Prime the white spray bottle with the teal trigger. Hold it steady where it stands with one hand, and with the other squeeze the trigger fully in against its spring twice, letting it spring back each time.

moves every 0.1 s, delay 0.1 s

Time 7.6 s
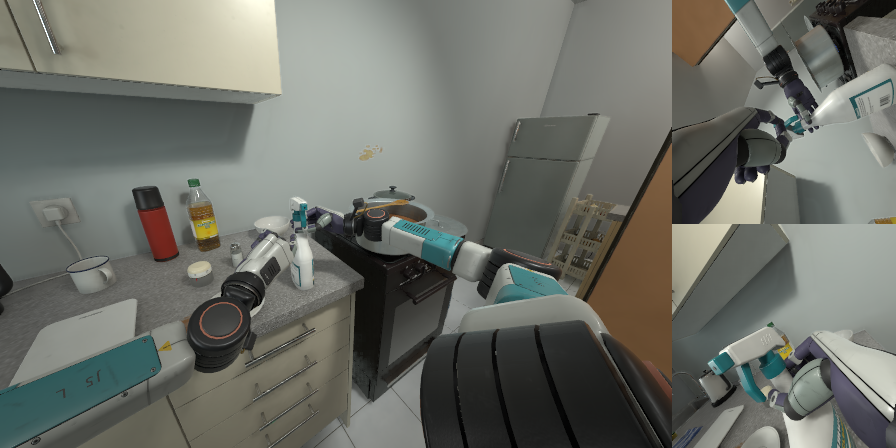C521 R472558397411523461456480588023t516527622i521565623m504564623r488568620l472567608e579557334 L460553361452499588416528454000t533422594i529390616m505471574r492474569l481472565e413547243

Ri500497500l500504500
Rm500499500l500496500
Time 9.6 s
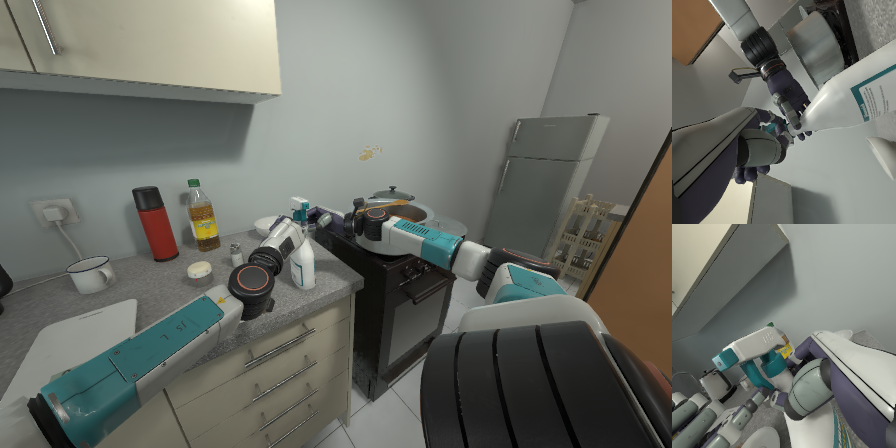C521 R472558398411522460456480588022t515528622i521567623m504564623r487568619l472566608e578557334 L463554382452499588415527454000t533422594i529386614m505471574r492474569l481472565e430556255

hold
Rt499511497l500505499 Li500507503
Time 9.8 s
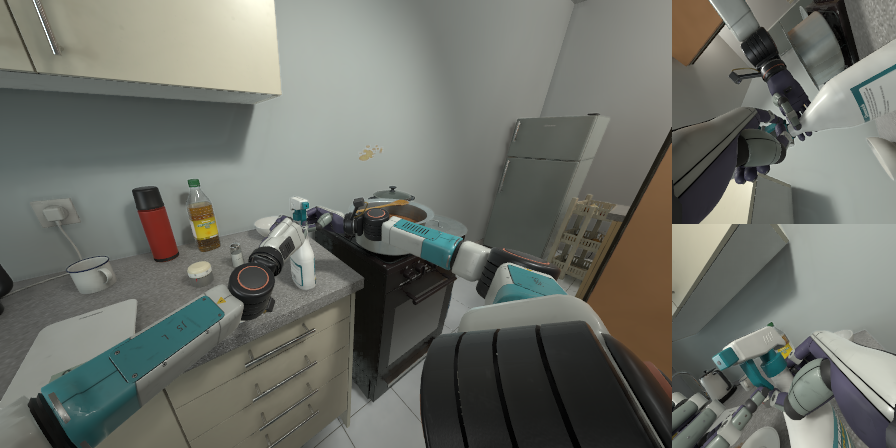C521 R472558398411522460456480588022t516529622i521568623m504564623r487568619l472569608e578557334 L463554382452499588415527454000t533422594i529386614m505471574r492474569l481472565e430556255

Rl500495500 L495499503i500505502
R500500496 L493499504i500508504
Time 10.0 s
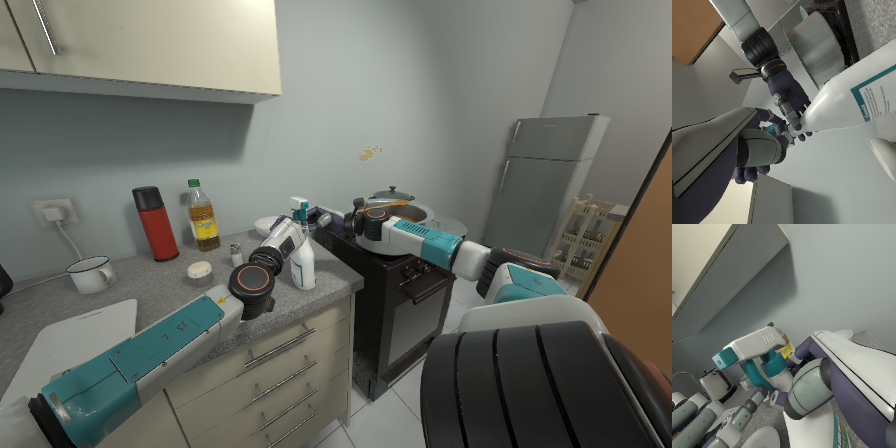C521 R472558398411523460456480588022t516529622i521568623m504564623r487568619l472566608e578557334 L463554382452499588415527454000t533422594i529387614m505471574r492474569l481472565e430556255

R501500496t499510497l500506499 L492499505i500507503
Rl501495500 L492499505
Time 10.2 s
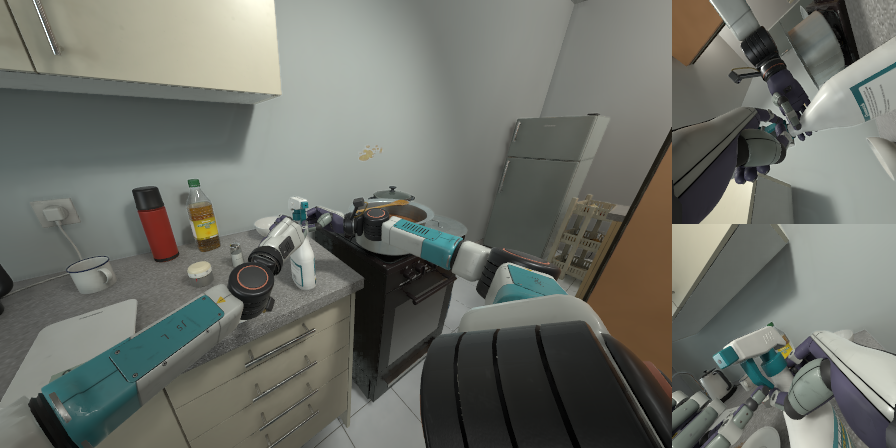C521 R472558398411522460456480588022t516529622i521568623m504565623r487568619l472566608e578557334 L463554383452499588415527455000t533422594i529387614m505471574r492474569l481472565e430556255

R501500496 L492499504i499509504
Rt498509497l500506499 L493500504i499510504
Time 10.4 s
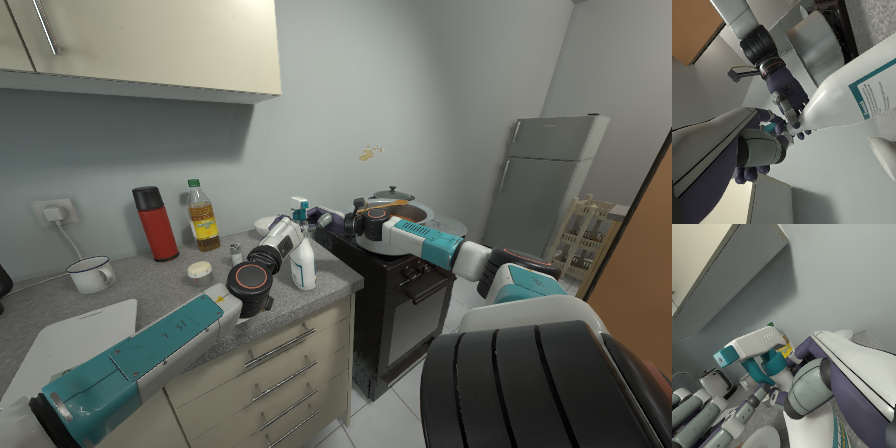C521 R472558398411523460456480588022t516530622i520569624m504565623r487569620l472569608e578557334 L462554383453499588415527455000t533422594i530386614m505471574r492474569l481472565e431556255

Rt498510497m501494498r500497499l500495500
L494500503i499512505
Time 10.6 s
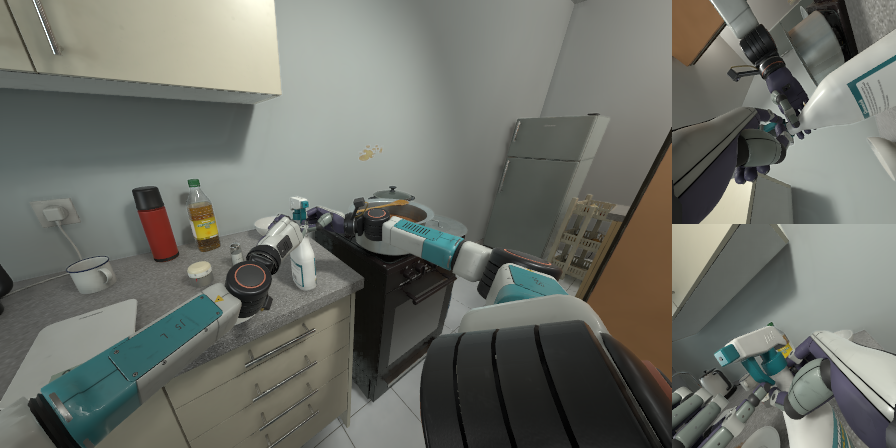C521 R472558398411523460456480588022t516530622i520569624m503565623r487569620l472566608e578557334 L462554384453499588415527455000t533422594i529385613m505471574r492474569l481472565e431556255

Ri500486498l500505499
Rt498510497l501495500 Li499512505
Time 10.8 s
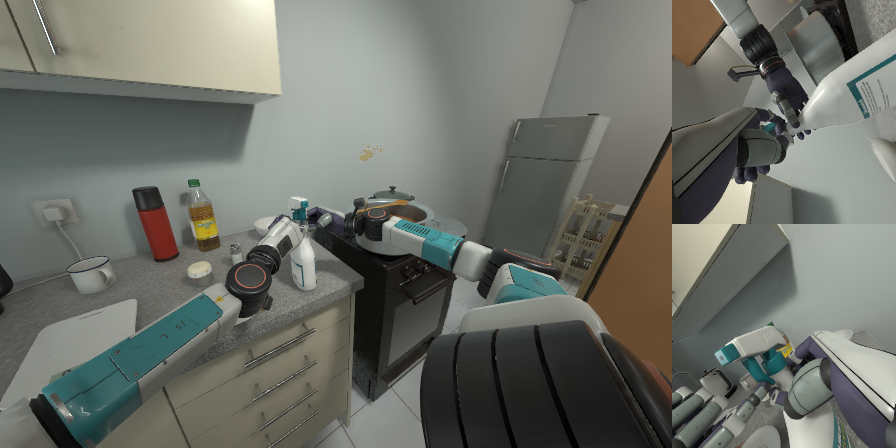C521 R472558398411522460456480588022t516530621i520570624m504565623r487568619l472566608e578557334 L462554384453499588415527455000t533422594i529385613m505471574r492474569l481472565e431556255

Rr500498500 L495500501i499513505
R500501497t497510497r500499500l500506499 L497500498i500514505
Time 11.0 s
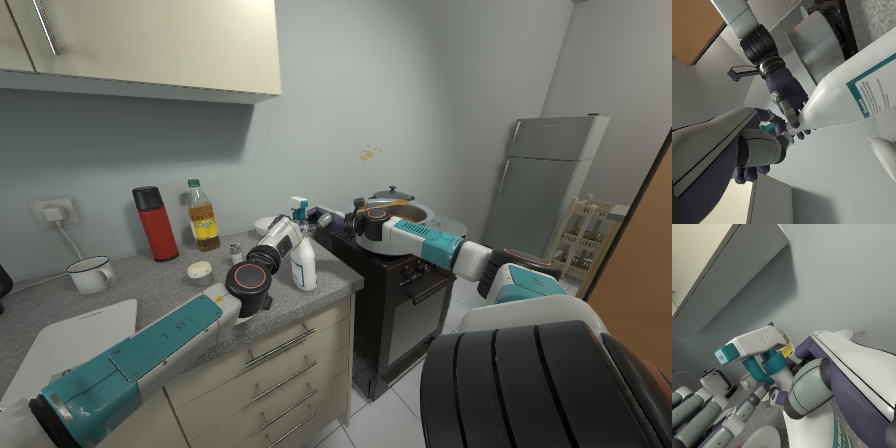C521 R472558398411523460456480588022t516530622i520570624m504565623r487568619l472569608e578557334 L462554384453499588415527455000t533422594i529386614m505471574r492474569l481472565e431556255

R500501498r500499500l500496500 L500500494i500515505
R500501499m500496498r500498500 L502500490i499514505
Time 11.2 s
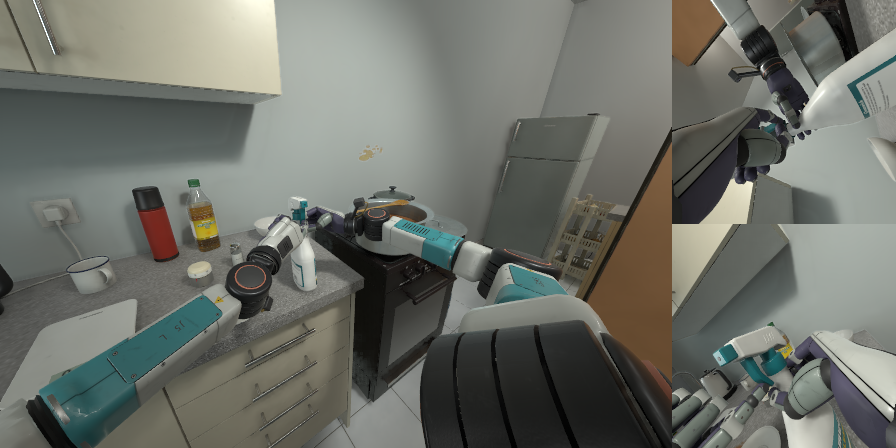C521 R472558397411523460456480588022t516529622i520568623m504564623r487568619l472566608e578557334 L463554383453499588415527455000t533422594i529388615m505471574r492474569l481472565e430556255

R500500500t496510497i501489498r500499500l500506499 L504500489500496500500i499513505
R500500500t497510497m500497499l501496500 L503500490
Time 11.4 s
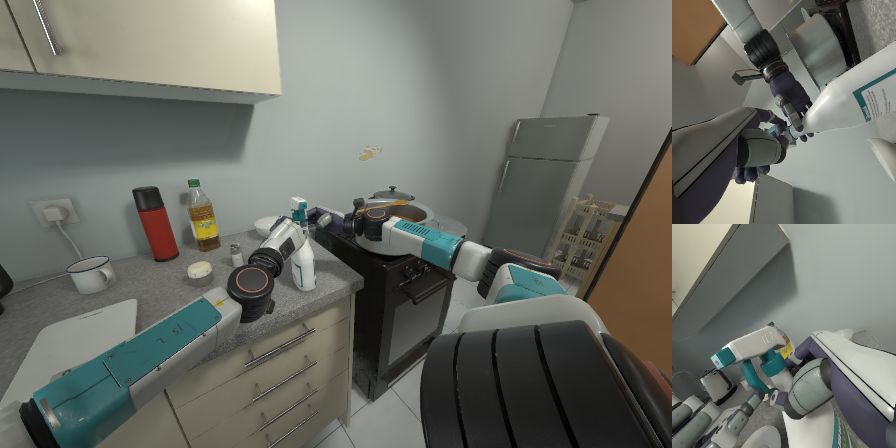C521 R472558397411523460456480588021t516528622i520566623m504564622r487568619l472565608e578557334 L464554380453499588415528455000t533422594i529392616m505471574r492474569l481472565e429556254

Rt497510497i500493499m500498500 L502500492e496495499
R500500500t498510497i500495499m500499500l500506499 L502499495i499506502e497495500
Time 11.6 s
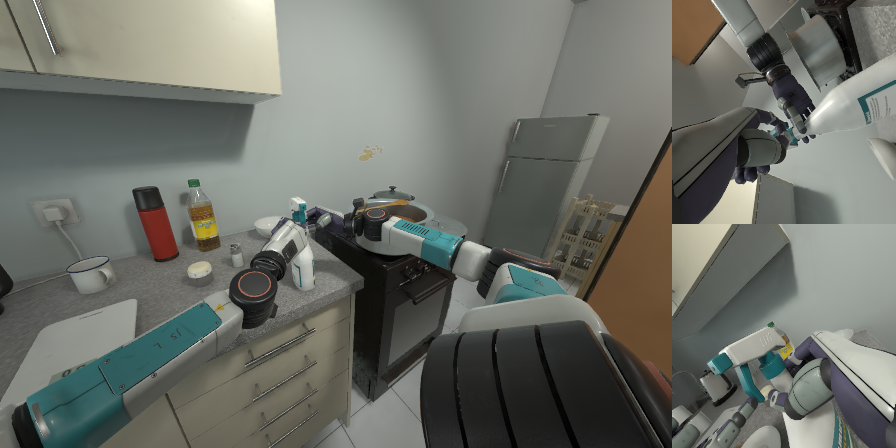C521 R472558397411523460456480588021t515527623i521564623m504563622r487567619l472569608e578557334 L465554378451499587416528453000t533422594i529397619m505471574r492474569l481472565e427556253

Rt498509497i500496499r500499500l500495500 Li500495498
Rt499508498i500497500 L501500499i500492497
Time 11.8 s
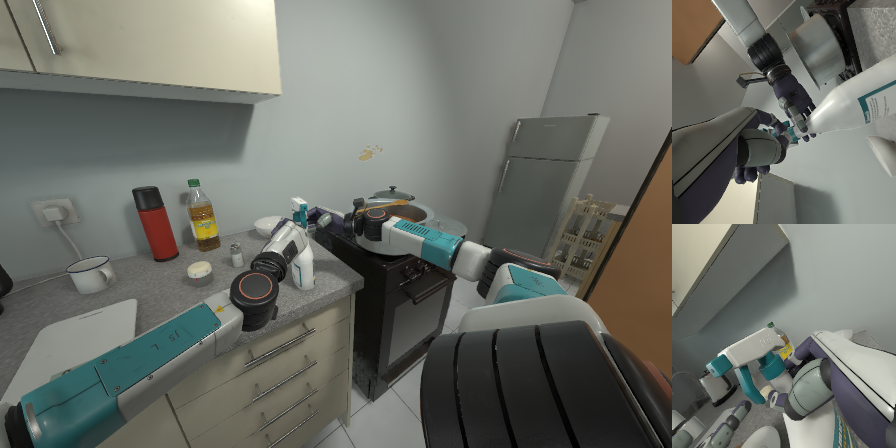C521 R472558398411522460456480588022t515526623i521564623m504563622r487567619l472566608e578557334 L466553377450499587416528452000t533422594i528402620m505471574r492474569l481472565e427554253

Rl500506499 Li500491497
Rt499511497i500496499r500498500l500496500 Li500492497
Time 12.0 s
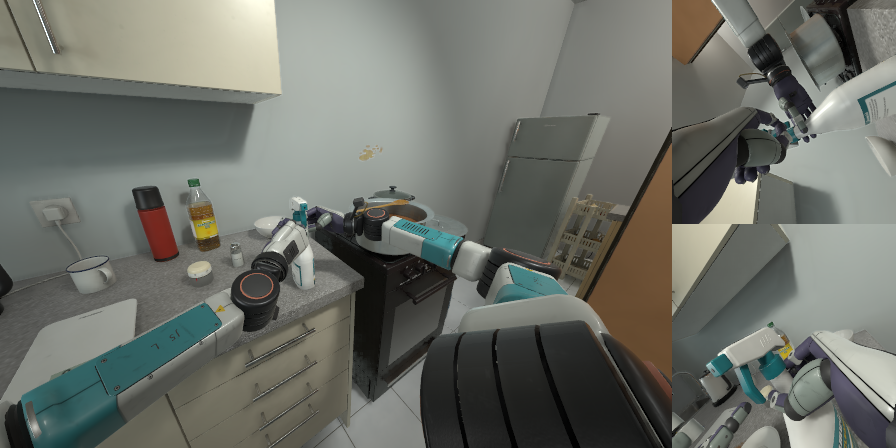C521 R472557398411523460456480588022t515526622i521564623m504563622r487567619l472565608e578557334 L466553377450499587417528452000t533422594i528398619m505471574r492474569l481472565e427554253

Rt499513496i500495499
Rl501506499 L501500503
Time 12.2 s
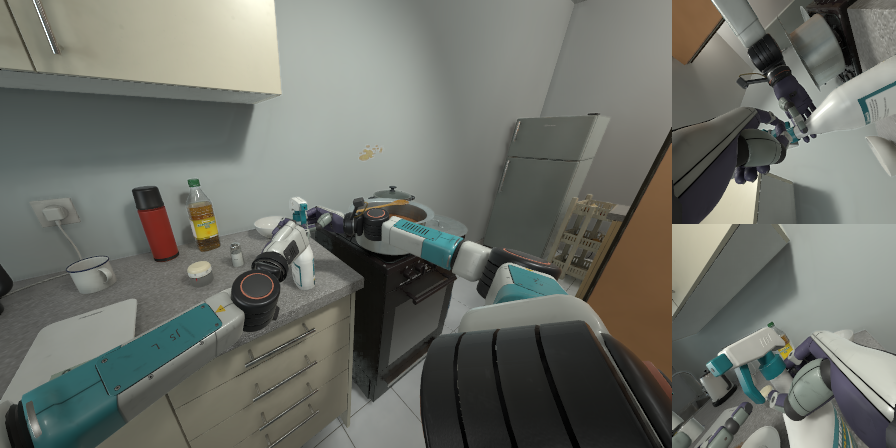C521 R472557398411523460456480587022t515526622i521564623m504563622r487567620l472569608e578557334 L466553377450499587417528452000t533422594i528393617m505471574r492474569l481472565e427554253

Rr500498499l501496500 L501500505
Rt499514496r500497499l501494500
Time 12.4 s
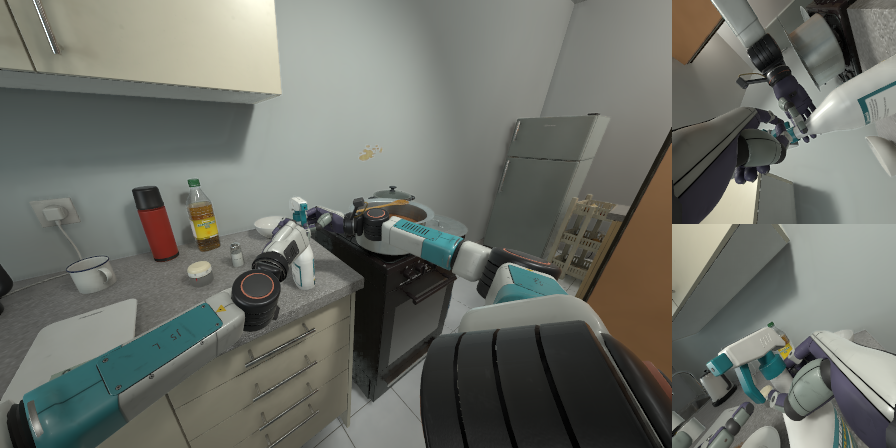C521 R472557398411523460456480587021t515527622i521564623m504563622r487567620l472566608e578557334 L466554377450499586417527452000t533422594i528390616m505471574r492474569l481472565e427554254

Rt499514496i499494499m500498500l500505500
Rt499513496r500498500l500495500
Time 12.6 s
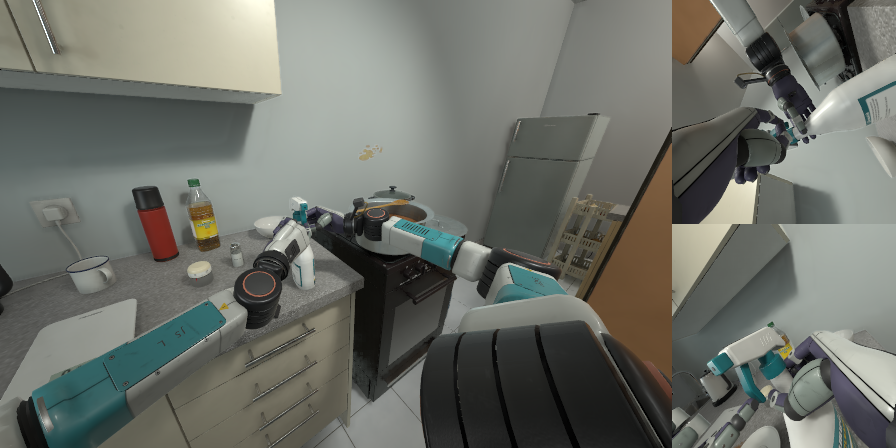C521 R472558398411523460456480587021t515527622i522564623m504563622r487567619l472565608e578557334 L466554378450499586417527452000t533422594i528390616m505471574r492474569l481472565e428554254

hold
Rt499509497i500495499m500500499l500506499
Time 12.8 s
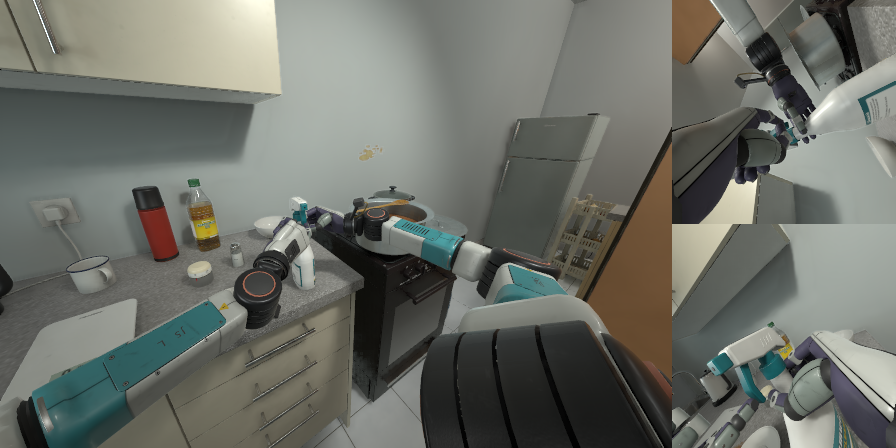C521 R472557398411523460456480587021t515527622i521564623m504562623r487566619l472568608e578557334 L466554378450499586417527452000t533422594i528390616m505471574r492474569l481472565e428554254

Ri500496499l500496500 L498500499
Rt499511497 L496500498
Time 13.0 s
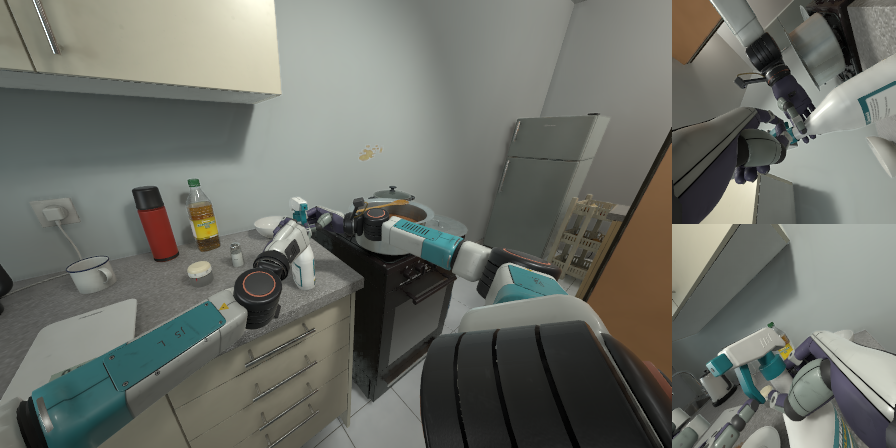C521 R472557398411523460456480587021t515526622i521563623m504562622r487566620l472566608e578557334 L466554378450499586417527452000t533422594i528390616m505471574r492474569l481472565e428554254

Rt499514496i500495499m500499500l500506499 L497499500
Rt500520494i500492499m500497500r501497499l501496500 L498499502
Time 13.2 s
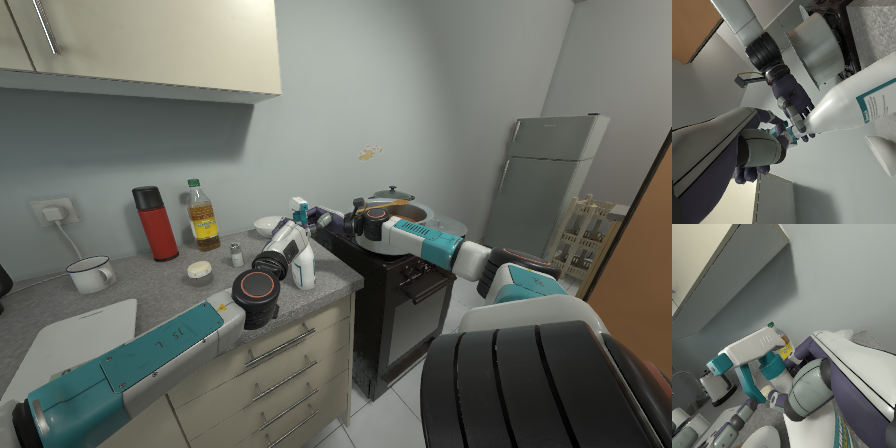C521 R472557398411523460456480587022t515526622i521563623m504563622r487566620l472565608e578557334 L465554378450499586417527452000t533422594i528390616m505471574r492474569l481472565e427555254

Rt501525492i500490498m500496499r501496499l501495500 L497500505
R500500499501500501500t500519494i500491498m500497499l501505500 L495500507
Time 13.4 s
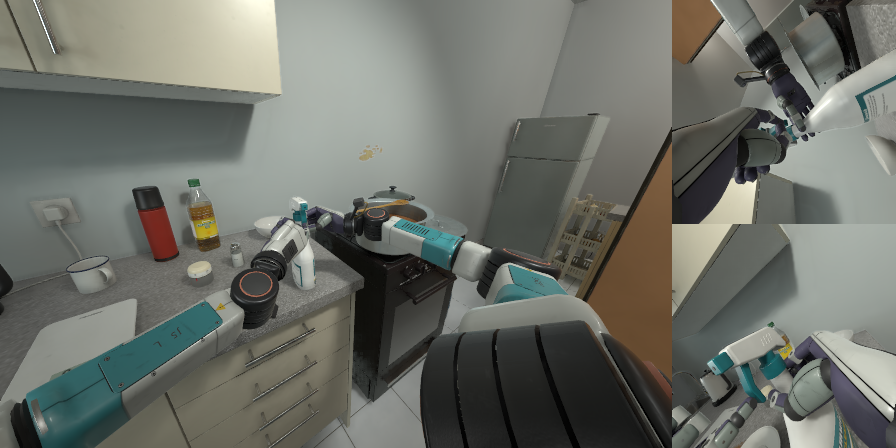C521 R472557398411523460456480587021t515527622i521564623m504563622r487566620l472569608e578557334 L465554378450499587417527452000t533422594i529390615m505471574r492474569l481472565e428555254

R500500498t499514496i500492498m500498499r500497499l500495500 L494499508i501501500
R501500497502500501500t498512496 L493499509i501501501
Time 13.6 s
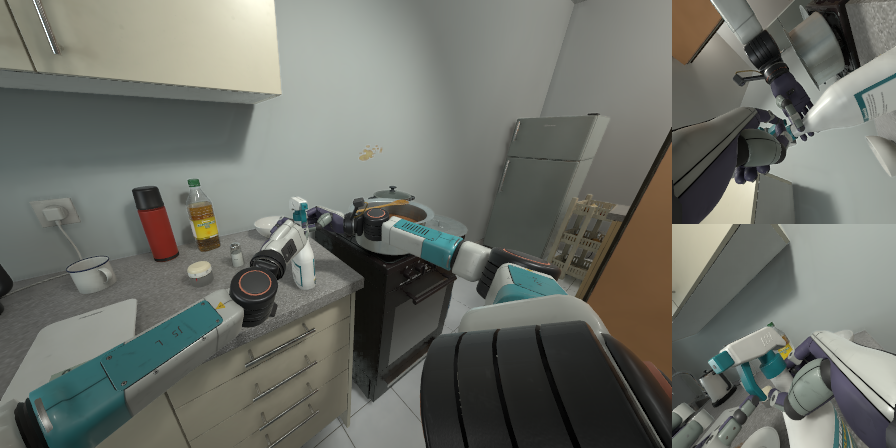C521 R472557398411522461456479587020t516528622i521565623m504562622r488566620l472566608e578558334 L464554379451499587416527453000t533422594i528389615m505471574r492474569l481472565e428555254

R501499497502500501500t498510497l500506499 L492499510i501502501
R500499496502500501500l501495500 L491500509
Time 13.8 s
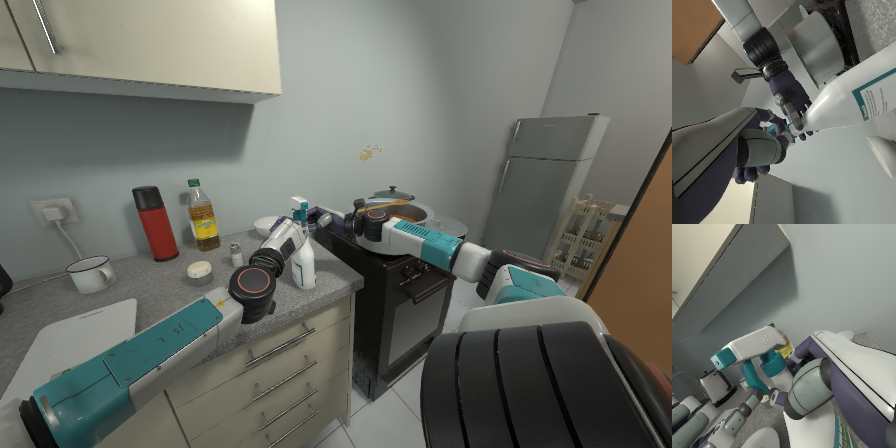C521 R472558398411522461456478587021t516529622i521566623m504563622r487567620l472566608e578558333 L464554381451499587416527453000t533422594i529387614m505471574r492474569l481472565e429555255

R500499496502500501500t498511497 L492499508
R500499496t498513496i500488498m500495498l500506500 L493499507i499506503
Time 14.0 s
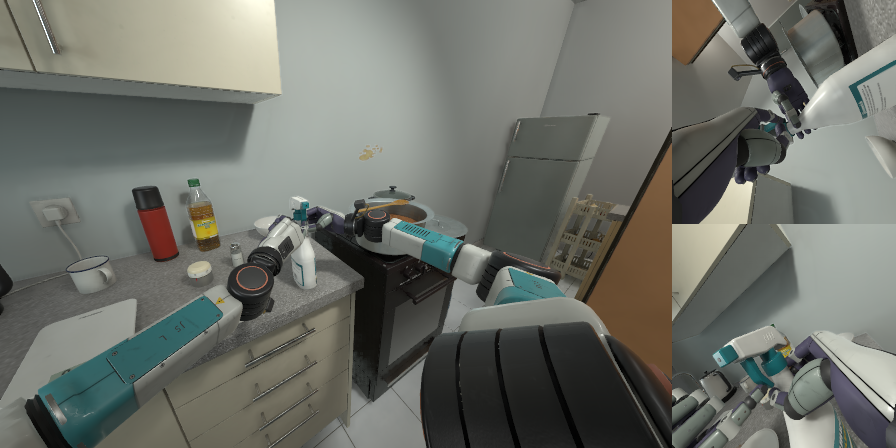C521 R472558398410522461457477587021t516529622i521567623m504564623r487567620l472569608e578559333 L462554382452499588416527454000t533422594i530385613m505471574r492474569l481472565e430556255

Rt498514496i500486498l500495500
R499499496501499500500t498513496
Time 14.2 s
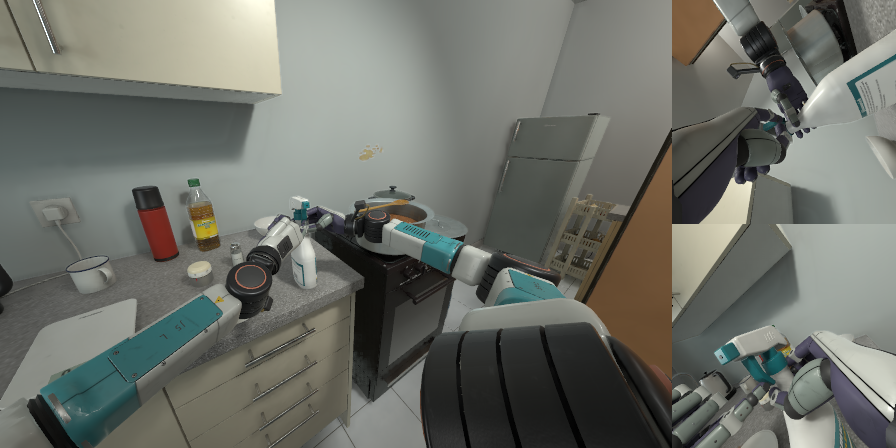C521 R473558398410522462457476587021t516530621i521569623m504564623r487567620l472567608e578560333 L462554383452499588415527455000t533422594i530384613m505471574r492474569l481472565e431556255

R500499496t497510497i500485497l500505500 Li499509504
Rt497509497i500487498l501495500 Li498511505
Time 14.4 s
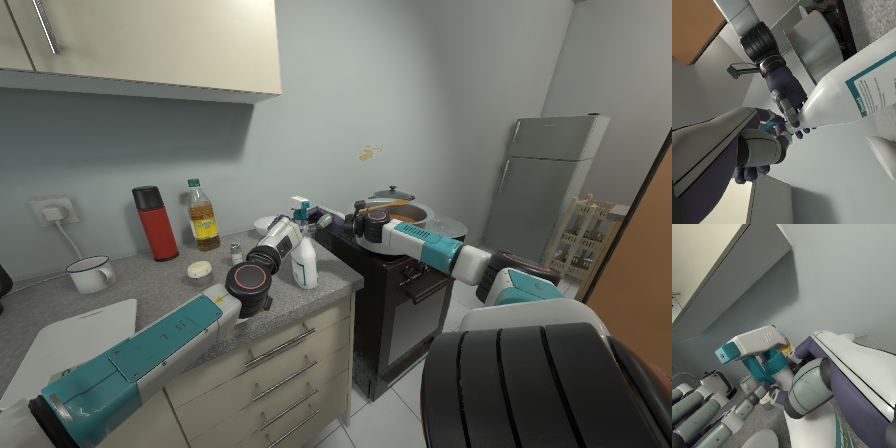C521 R472558398410522461457476587021t516530622i521569624m504564622r487567620l472566608e578560333 L462554383453499588415527455000t533422594i530384613m505471574r492474569l481472565e431556255

Rt497507498i500489498m501496499 L495499503
R499499496500500500500t497506498m501497499r500497499l500506499 L496499501
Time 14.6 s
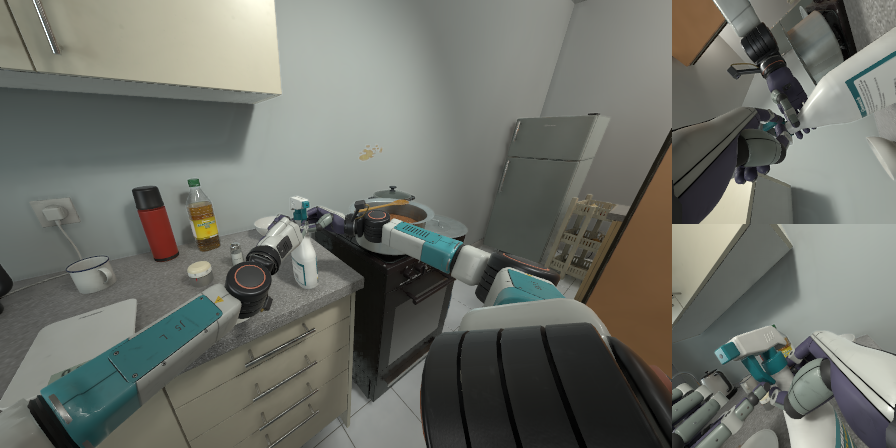C521 R473558398411522461456476587021t516530622i521569624m504563622r487567620l472569608e578559333 L462554383453499588415527455000t533422594i530384613m505471574r492474569l481472565e431556255

R499499497t497506498l500495500 L498499498i498512505
R500500498499500499500i500490498 L501499494i498512505
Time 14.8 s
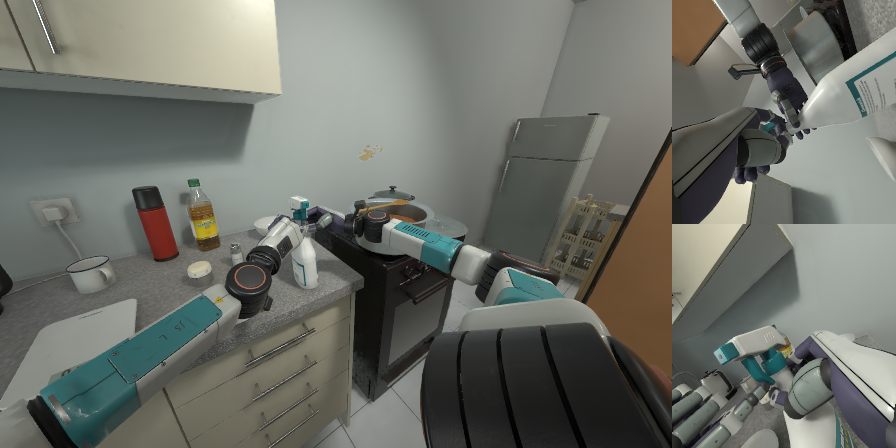C521 R472557398411522461456476587021t516529622i521569624m504563622r487567620l472566608e578559333 L462554383453499588415527455000t533422594i530386614m505471574r492474569l481472565e430556255

R500500499498500498500r500498500l500506499 L503499491i498512505e495493498
R500500500498500499500t497508498l500496500 L504499489i498511504
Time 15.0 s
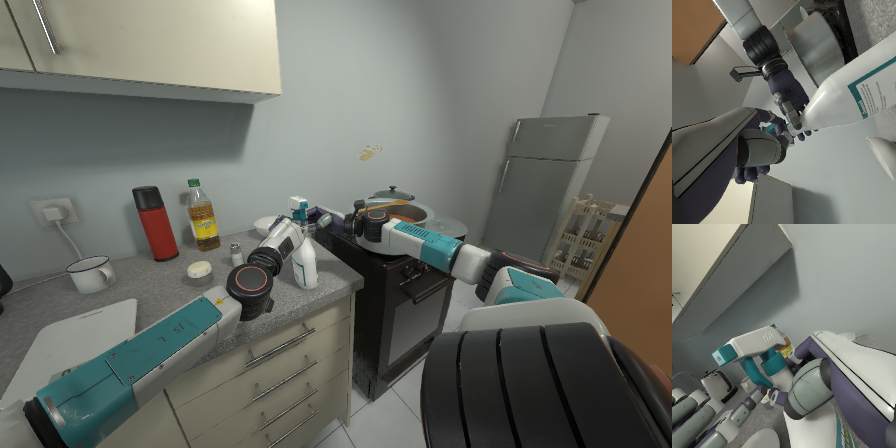C521 R472557398411522461456477587021t516528622i521567623m504563622r487566619l472565608e578559334 L464554381452499588415527455000t533422594i529389615m505471574r492474569l481472565e429556254

R500500500498500499500 L504500486i499509503
Rt497510497l500506499 L504500478i499508502
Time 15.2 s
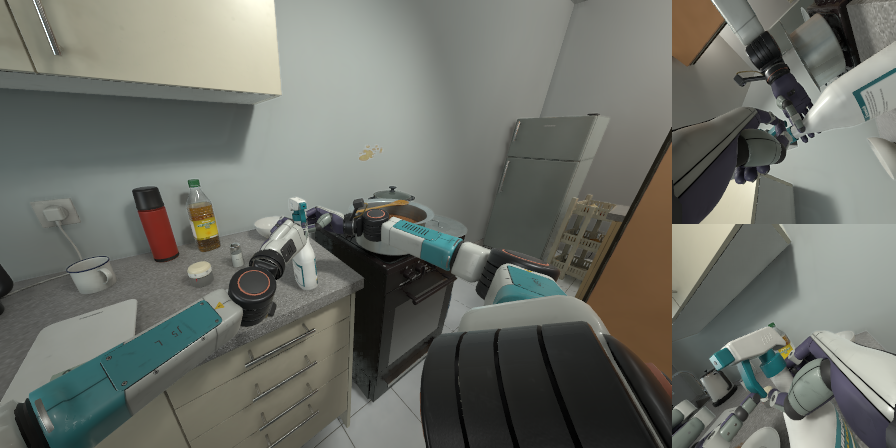C521 R472558398411522460456479587021t516527622i521566623m504562622r487566620l472569608e578558334 L465554379452498588416527454000t533422594i528393617m505471574r492474569l481472565e428555254

Rt498509497i500497499m500501500r500498499l501495500 L505500470i501498499
Rm500501500 L500500466i501492497e480509481
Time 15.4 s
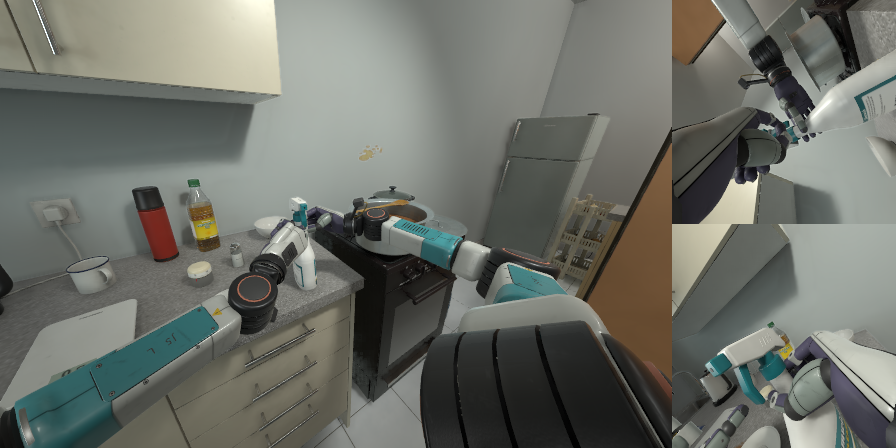C521 R472558398411523460456480587021t515526623i521563623m505561622r487565620l472566608e578557334 L466554374450499587416528453000t533422594i527399619m505471574r492474569l481472565e425555252

Rt499506499i500498500r500499500l500494500 L496499466i501491497e479511478
Rt500502500i500499500m500499500l500502500 L493499466i501494498e479506477
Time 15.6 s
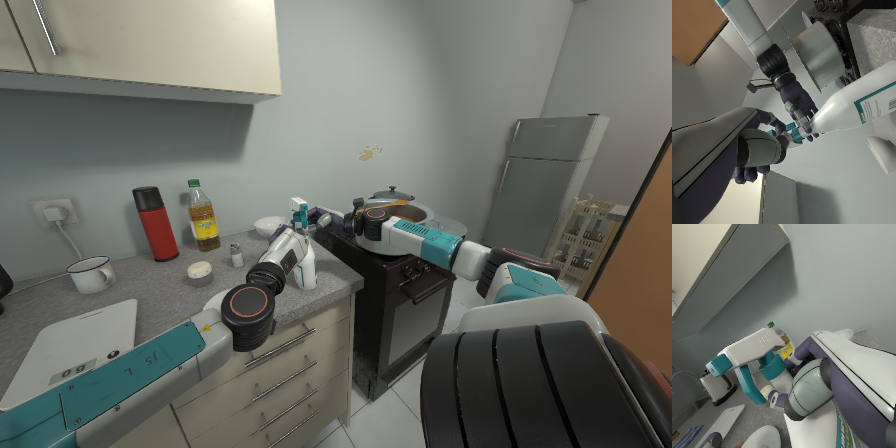C521 R472558398411523460456480587022t515526622i521563623m504562622r487565619l472565608e578557334 L466554367450499587417527452000t533422594i528396618m505471574r492474569l481472565e420556248

Rt500500501i500501500r500501500l500504500 L492499468e480501478
Rt500500499m500501500l499504500 L493500474
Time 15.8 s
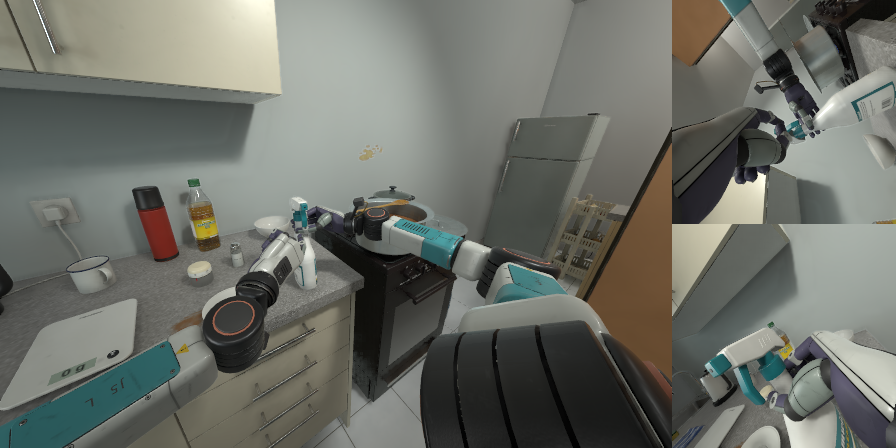C521 R472557398411523460456480587023t515525623i521563623m504562622r487565619l472565608e578557334 L465554359450499587417527452000t533422594i528391616m505471574r492474569l481472565e416558243

Rt500500499i500501500r500502500l499503500 L495500482
Rt500499499i500501500m500502500r500502500l499503500 L498499492
